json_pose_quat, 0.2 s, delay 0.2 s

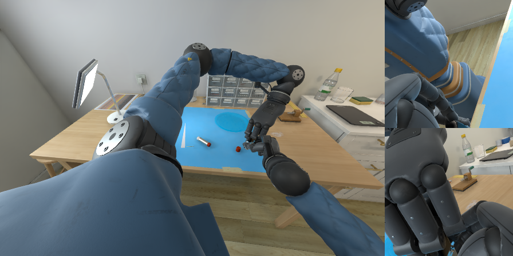R 477 351 113, -15 83 -54, 98 18 0, 23, tips 17 27 123, 25 67 125, 6 66 124, -14 43 56. L 476 351 150, 0 0 -100, 89 46 0, 15, tips 17 -21 123, 25 -62 125, 6 -44 75, -13 -40 67. Camera 152 84 473, 24 74 -62, 95 -31 0
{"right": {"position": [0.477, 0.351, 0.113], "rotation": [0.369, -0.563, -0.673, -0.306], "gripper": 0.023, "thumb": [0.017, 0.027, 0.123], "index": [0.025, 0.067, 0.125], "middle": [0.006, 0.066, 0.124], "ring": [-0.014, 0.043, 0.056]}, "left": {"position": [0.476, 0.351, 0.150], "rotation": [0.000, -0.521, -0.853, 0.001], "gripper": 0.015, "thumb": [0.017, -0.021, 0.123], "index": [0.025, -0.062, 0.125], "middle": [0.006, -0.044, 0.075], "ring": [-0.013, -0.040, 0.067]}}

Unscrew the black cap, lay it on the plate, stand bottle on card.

{"right": {"position": [0.478, 0.351, 0.113], "gripper": 0.008, "thumb": [0.022, 0.067, 0.105], "index": [0.023, 0.045, 0.116], "middle": [0.006, 0.046, 0.115], "ring": [-0.013, 0.043, 0.056]}, "left": {"position": [0.478, 0.351, 0.151], "rotation": [0.000, -0.316, -0.949, 0.000], "gripper": 0.000, "thumb": [0.019, -0.042, 0.118], "index": [0.023, -0.044, 0.117], "middle": [0.006, -0.044, 0.073], "ring": [-0.013, -0.040, 0.065]}}
